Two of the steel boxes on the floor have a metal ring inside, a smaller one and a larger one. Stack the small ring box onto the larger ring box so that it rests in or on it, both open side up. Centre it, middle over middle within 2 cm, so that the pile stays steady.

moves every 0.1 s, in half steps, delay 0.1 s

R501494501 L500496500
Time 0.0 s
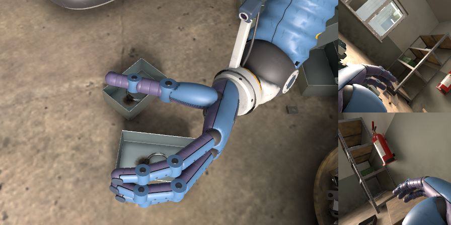C559 R314567314541518410414473456116t515473639i523611642m506611642r489611637e348491460 L492586295402490486484517597116t515527639i523389642m506389642r489389637e576505394

R501494501 Le501496486
Le505486468
Le507478455
Le506476451
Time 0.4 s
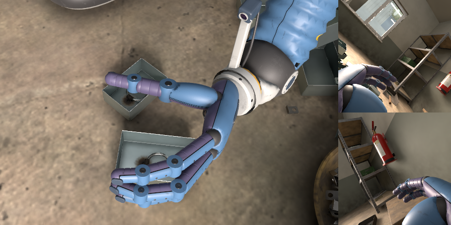C559 R314567314541518410414473456116t515473639i523611642m506611642r489611637e348491460 L492586295402490486484517597116t515527639i523389642m506389642r489388637e577503391

L500496503e503476451
Le500478450
L498496504t500499501i500502500m500502500r500502500e499482457
L502508523503494494500t500496502i500505500m500505500r500505500e507494499
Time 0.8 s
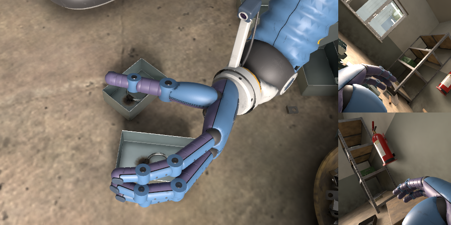C559 R314567314541518410414473456116t515473639i523611642m506611642r489611637e348491460 L492586295402490485484517597116t515527639i523389642m506389642r489389637e579498381

L504522545508488488500i500505500m500505500r500505500e517504539
L506530565511482482500i500505500m500505500r500505500
L504536572512478478500t500496501i500505500m500505500r500505500
L506536574514476476500t500495501i500502500m500501500r500504500
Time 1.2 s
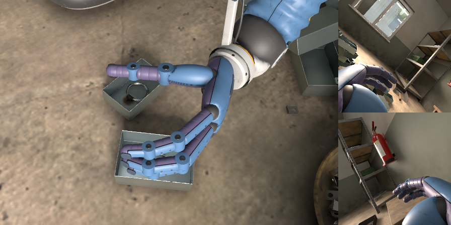C559 R314567314541518410414473456116t515473639i523611642m506611642r489611637e348491460 L493592305403501475476513596112t515522640i523396642m506395642r490395637e583496387

L505534570514476476500t500484504i500507501m500504500
L503532565515474475500t500498500i500501500m500501500
L502532561515474475500t500493502i500506500m500504500
R500496503 L502530561515474475500t500507498i500498499m500501500
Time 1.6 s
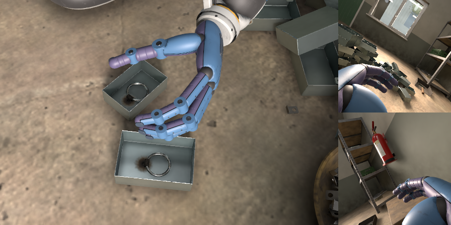C559 R314567314541518410414473456116t515473639i523611642m506611642r489611637e348491460 L494601318411521459460509591098t515513643i523401643m506399642r490398637e588499407

L501528559515476475500i500498500m500499500
L499530558515474475500m500499500e466526619
L499530555514474476500e452530619
L499530555514474476500e445528608
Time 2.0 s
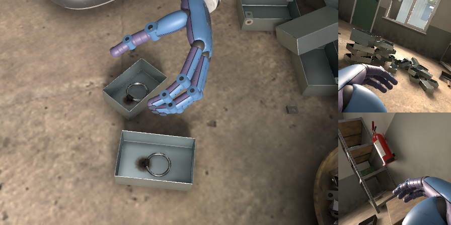C559 R314567314541518410414473456116t515473639i523611642m506611642r489611637e348491460 L495609330426541448445507583104t515518641i523399642m506399642r490398637e584503432

L499532555514474474500e446522591
L499534555514474474500e455518561
L498536557515474475500e469514529
L496540558515474475500e479514506
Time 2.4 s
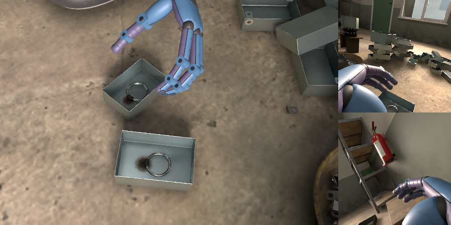C559 R314567314541518410414473456116t515473639i523611642m506611642r489611637e348491460 L496618341445559441432510573104t515518641i523399642m506399642r490398637e574508451

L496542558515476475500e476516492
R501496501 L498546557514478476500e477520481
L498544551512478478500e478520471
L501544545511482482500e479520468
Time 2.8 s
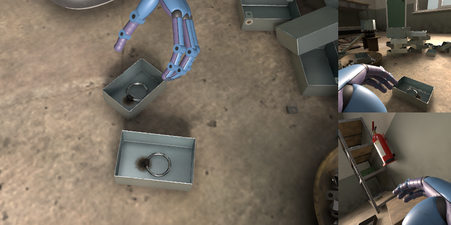C559 R314567314541518410414473456116t515473639i523611642m506611642r489611637e348491459 L497628353467573440423515561104t515518641i523399642m506399642r490398637e569511451

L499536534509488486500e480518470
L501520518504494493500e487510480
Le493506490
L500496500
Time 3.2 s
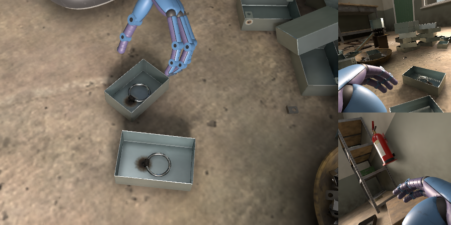C559 R314567314541518410414473456116t515473639i523611642m506611642r489611637e348491460 L497635360477578442419519556104t515518641i523399642m506399642r490398637e566514446

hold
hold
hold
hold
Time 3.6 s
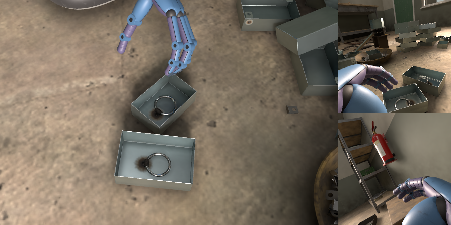C559 R314567314541518410414473456116t515473639i523611642m506611642r489611637e348491460 L497635360477578442419519556104t515518641i523399642m506399642r490398637e566514445

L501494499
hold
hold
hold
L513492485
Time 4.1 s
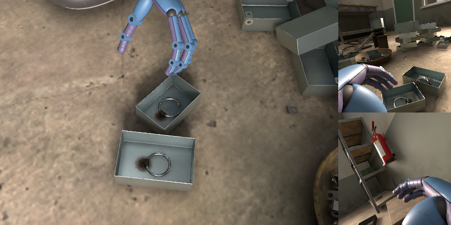C559 R314567314541518410414473456116t515473639i523611642m506611642r489611637e348491460 L498635359477578442419519556104t515518641i523399642m506399642r490398637e566514445

L528490466
L542490448
L545496439e520494460
L536520445500500497500e502506455
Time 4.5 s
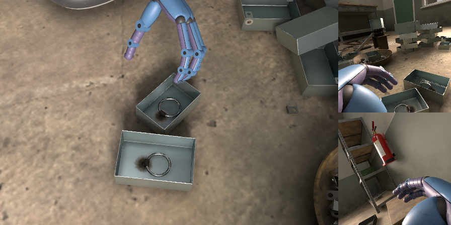C559 R314567314541518410414473456116t515473639i523611642m506611642r489611637e348491460 L503634353477578442419519556104t515518641i523399642m506399642r490398637e569512443

L519546458
L505556476
L496550487
L496540496500500500500
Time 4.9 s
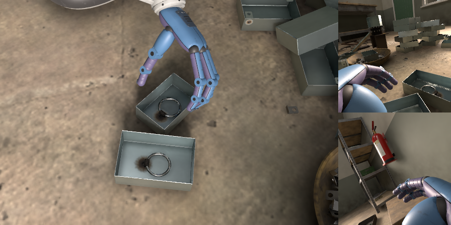C559 R314567314541518410414473456116t515473639i523611642m506611642r489611637e348491460 L508642344478578442420519556104t515518641i523399642m506399642r490398637e566515434

L497528497
L497514497
hold
hold
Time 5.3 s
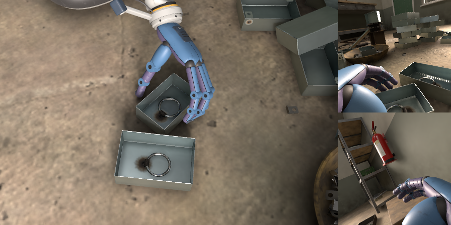C559 R314567314541518410414473456116t515473639i523611642m506611642r489611637e348491460 L507649343478578442420519556104t515518641i523399642m506399642r490398637e560519432

hold
Lt500497500i500503500m500504500r500504500
Lt500495500i500504500m500505500r500505500
Lt500495500i500504500m500505500r500505500
Lt500497502i500504500m500505500r500505500
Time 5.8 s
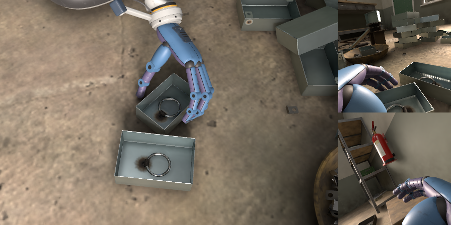C559 R314567314541518410414473456116t515473639i523611642m506611642r489611637e348491460 L507649343478578442420519556098t515515641i523402642m506402642r490401637e560519432

Lt500496500i500504500m500505500r500505500
Lt500497500i500505500m500505500r500505500
Lt500496499i500505500m500505500r500505500
Lt499497499i500505500m500505500r500505500
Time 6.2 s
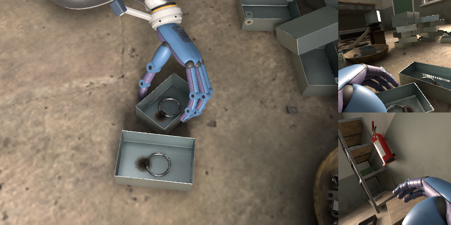C559 R314567314541518410414473456116t515473639i523611642m506611642r489611637e348491460 L507649343478578442420519556087t516510642i523407642m506409642r490407637e560519432

Li500505500m500505500r500505500
Li500505500m500499500r500505500
Lt501499500i500500499r500501500
Lt500492504i500503500m500503500
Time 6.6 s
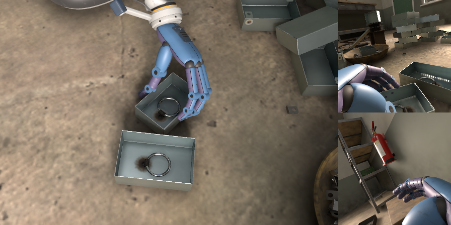C559 R314567314541518410414473456116t515473639i523611642m506611642r489611637e348491460 L507649343478578442420519556086t515512640i523411642m506411642r490412637e560519432

Lt500487505i500507499m500506499
Lt500484505i499510500m500507499r500502500
L500486500r500503500
L500468497500498500500
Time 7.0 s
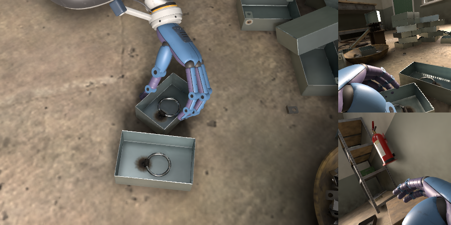C559 R314567314541518410414473456116t515473639i523611642m506611642r489611637e348491460 L507649343478578442420519556079t515507644i523412642m506412642r490411638e560519432

L499446490500494500500t500490502i500510499m500506499r500504500e524486511
L496428481500486500500e522486512
L490422463499480501500
L485428443499474501500
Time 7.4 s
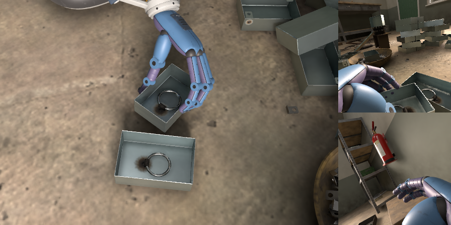C559 R314567314541518410414473456116t515473639i523611642m506611642r489611637e348491460 L506638340482579441416519551078t515507644i523413642m506413642r489413638e565516435

L483444426500472500500
L481464414499472499500
L482486416499474499500e437534455
L483502426500480500500e437530450
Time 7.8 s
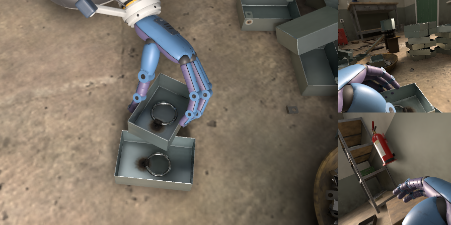C559 R314567314541518410414473456116t515473639i523611642m506611642r489611637e348491460 L503628323494578438408519533079t515507644i523413642m506413642r489413638e558519433

L488514443500484500500t499490502e444524457
L490520460500490500500
L497518479499494499500
hold
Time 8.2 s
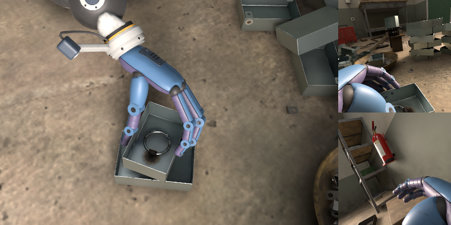C559 R314567314541518410414473456116t515473639i523611642m506611642r489611637e348491460 L502633313500578438405519523079t514507644i523413642m506413642r489412638e547525424

L499496499
hold
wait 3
L500496503
hold
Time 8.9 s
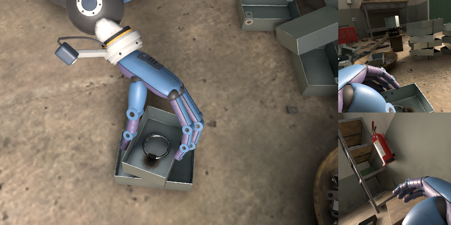C559 R314567314541518410414473456116t515473639i523611642m506611642r489611637e348491460 L501633312501578437405520523079t514507644i523413642m506413642r489412638e545525423

hold
hold
L501506501
L501516501t501491502i499508500m500505500
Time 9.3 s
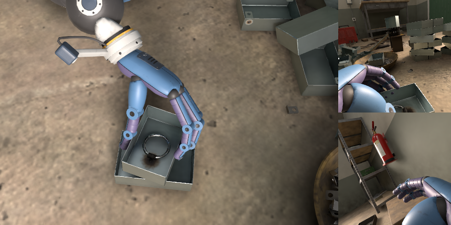C559 R314567314541518410414473456116t515473639i523611642m506611642r489611637e348491460 L501633312501578437405519523079t514507644i523413642m506413642r489412638e545525423

L500520500
L499516499
L499512499
L501508501
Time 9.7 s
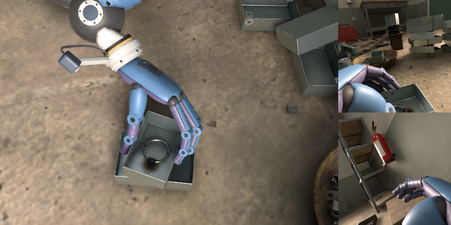C559 R314567314541518410414473456116t515473639i523611642m506611642r489611637e348491460 L501638312501578437405519523079t514507644i522413643m506413643r489413638e542526422

L501502501
hold
hold
L500498500t500495501i500504500m500502500r500502500
L500500500t499500500i500500501m500501500r500500501
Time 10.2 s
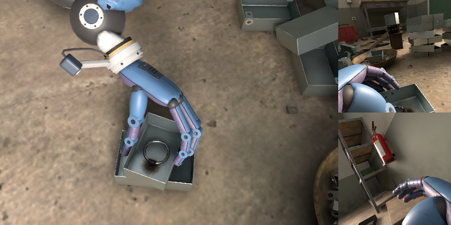C559 R314567314541518410414473456116t515473639i523611642m506611642r489611637e348491460 L502639312501578437405520523079t514507644i523413643m506413643r489413638e541526421

Lt500502500i500499500m500499500r500499500
Lt500501500
Lt500499499i500499500m500499500r500499499
Lt500501498i500499500m500498500r500498500
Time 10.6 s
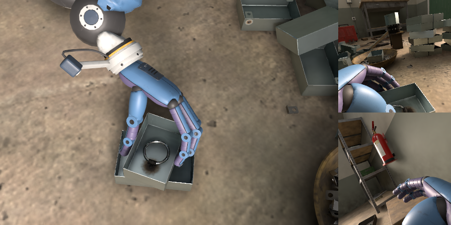C559 R314567314541518410414473456116t515473639i523611642m506611642r489611637e348491460 L502640312501578438405520523083t514510644i523412643m506412643r489412638e541527421

Lt500504498i500495500m500495500r500495500
L500492500t501509498i500488499m500487499r500488500
L501480501t501514497i500485499m500486499r500487500
L501464504t501513497i500487499m500487499r500487500
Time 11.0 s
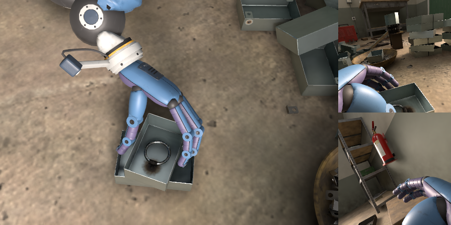C559 R314567314541518410414473456116t515473639i523611642m506611642r489611637e348491460 L502639312501578438405520523099t515516641i523402643m506402642r489402638e541527421

L504442510i500490500m500490500r500489500e535488520
L505424517m500493500e546484529
L512416530t500501500e554478540
L514416542e553476549
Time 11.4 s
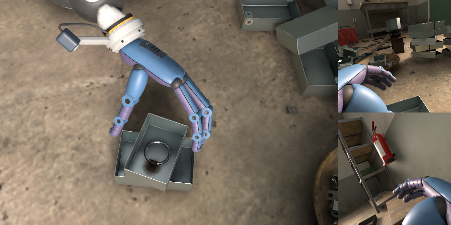C559 R314567314541518410414473456116t515473639i523611642m506611642r489611637e348491460 L502627315501578438405519523116t515527639i523389642m506390642r489389638e548524426

L517424547e549476550
L517438550e544478547
L515454546e534480539
L513466537e526484531
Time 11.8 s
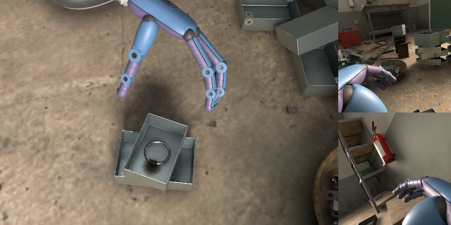C559 R314567314541518410414473456116t515473639i523611642m506611642r489611637e348491460 L506612325501578438405519523116t515527639i523389642m506389642r489389638e559519436

L508478523
hold
hold
hold
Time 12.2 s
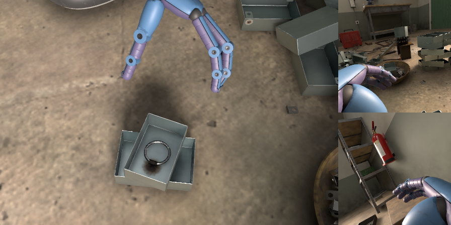C559 R314567314541518410414473456116t515473639i523611642m506611642r489611637e348491460 L507609329501578438405519523116t515527639i523389642m506389642r489389638e563516441

hold
hold
hold
hold
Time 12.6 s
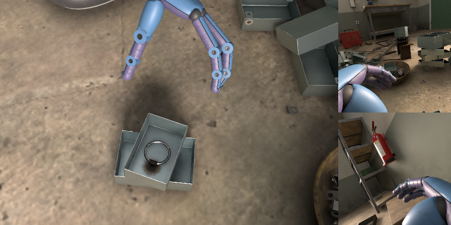C559 R314567314541518410414473456116t515473639i523611642m506611642r489611637e348491460 L507609329501578438405520523116t515527639i523389642m506389642r489389638e563516441

hold
hold
hold
hold
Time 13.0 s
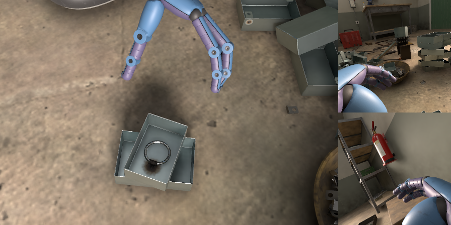C559 R314567314541518410414473456116t515473639i523611642m506611642r489611637e348491460 L507609329501578438405520523116t515527639i523389642m506389642r489389638e563516441

done
